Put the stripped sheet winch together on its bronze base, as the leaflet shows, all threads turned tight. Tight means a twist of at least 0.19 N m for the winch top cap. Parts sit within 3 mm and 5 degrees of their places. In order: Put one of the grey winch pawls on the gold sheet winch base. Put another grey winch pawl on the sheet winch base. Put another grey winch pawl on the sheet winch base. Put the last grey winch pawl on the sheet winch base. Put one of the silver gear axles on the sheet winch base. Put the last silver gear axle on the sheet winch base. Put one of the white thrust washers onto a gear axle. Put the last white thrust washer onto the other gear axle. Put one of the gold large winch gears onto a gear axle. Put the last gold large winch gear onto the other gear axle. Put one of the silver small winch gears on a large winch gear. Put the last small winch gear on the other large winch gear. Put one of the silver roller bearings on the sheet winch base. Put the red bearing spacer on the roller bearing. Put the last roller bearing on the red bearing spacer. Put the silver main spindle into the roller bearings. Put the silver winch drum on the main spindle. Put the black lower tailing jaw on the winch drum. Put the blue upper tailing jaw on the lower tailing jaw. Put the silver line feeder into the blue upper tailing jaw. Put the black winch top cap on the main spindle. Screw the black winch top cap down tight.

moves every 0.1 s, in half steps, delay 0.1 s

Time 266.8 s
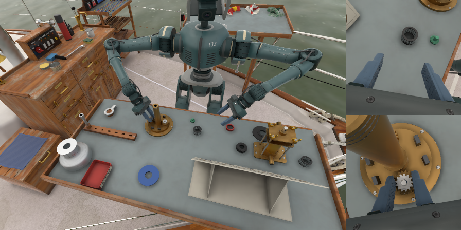C548 R460697419545587479457500410028e406623495 L552680400433574494491500600065e653621437

hold
hold
hold
R500500500500500500510
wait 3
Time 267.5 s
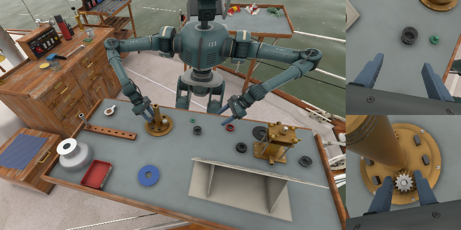C548 R460697419545587479457500410038e406623495 L552680400433574494491500600065e653621437

R499494502 L493504501
R497474505499498497500 L475512501
R494458517497494496504 L457522501
R485456539498490495500 L441530502
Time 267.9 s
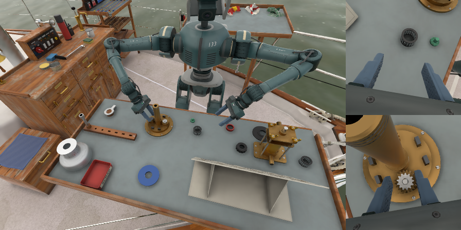C548 R459694420546586479458500409038e406623496 L548681401433574494491500600065e652621435

R478462563497486492517 L431534504
R472468580496482489500 L426536506e426488439
R467474589497480487512 L427536504
R468478591497478487500 L436532504
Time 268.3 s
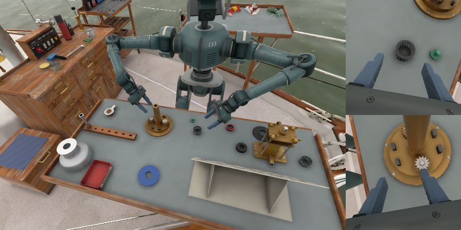C548 R454686434553583482468499405059e404625511 L534689402433574495492500600065e639619424

R468480591497478487500 L452524503
R467482593497478487500 L475512501
R469484590499480488500
R473486582501480489500
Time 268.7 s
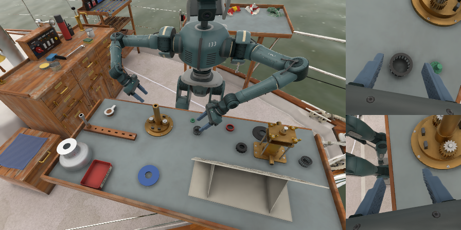C548 R447682453562578488482499402063e406630531 L525693402433574494492500600065e629619417

R479490561500484491500
R487494531
hold
hold
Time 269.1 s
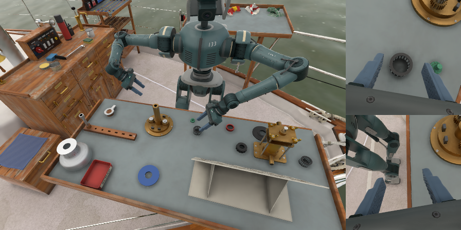C548 R444680463567574493491499400063e409633542 L525693402433574494491500600065e629619417

R500502500
hold
hold
R500502500
hold
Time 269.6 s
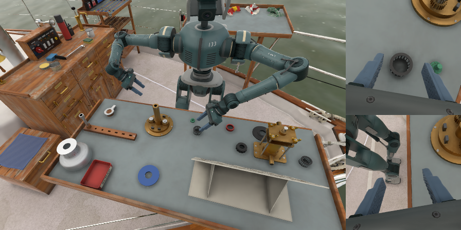C548 R444680463566574494491499400063e409633542 L526693402433574494491500600065e629619417

hold
hold
L487520500
L478540500
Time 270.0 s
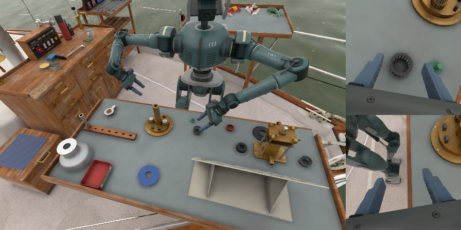C548 R444680463566574494491499400063e409633542 L525693402433574494491500600065e629619417

L483546498
L494540499
L500532500e486510493
L500524500e489504495
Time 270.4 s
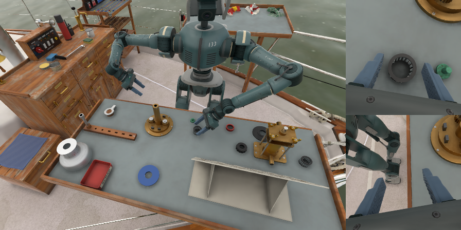C548 R444680463566574494491499400063e409633542 L522702402433574494491500600065e624624414

Le496506498
hold
hold
L500500500500500500473
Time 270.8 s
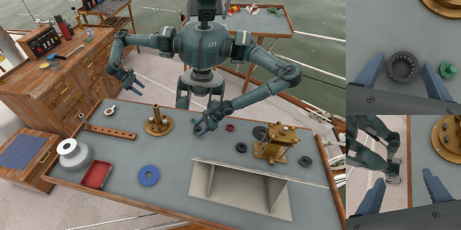C548 R444680463566574494491500400063e409633542 L522704402433574494491500600065e623625413

hold
hold
hold
hold
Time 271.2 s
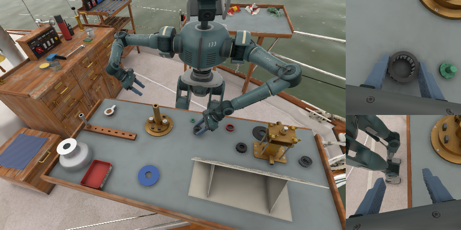C548 R444680463566574494491499400063e409633542 L522704402433574494491500600047e623625413

hold
L500496500
L497480501
L493460501
L480440504
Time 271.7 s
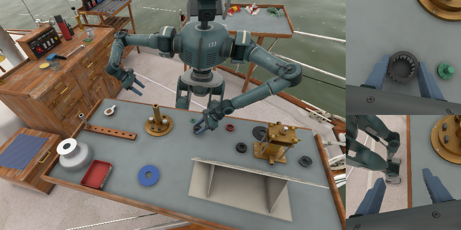C548 R444680463566574494491499400063e409633542 L522702402433574494491500600046e623624413

L464428509
L448424515e466456492
Re501504498 L437424518e453452490
L430424519
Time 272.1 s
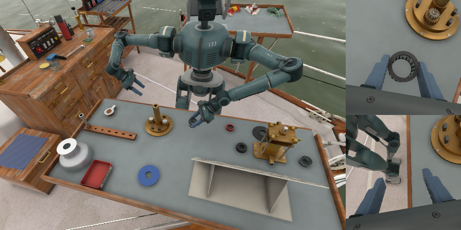C548 R444680463566574494491500400063e409633542 L514687404433574494491500600046e620617413

L429428518
L429428518
L426430519
L423432520e430460501
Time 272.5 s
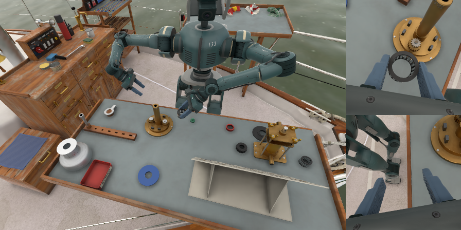C548 R444680463566575494491500400063e409634542 L499672408433574495492500600046e608608411

L420434521
L420442523
L415450523
L415470523
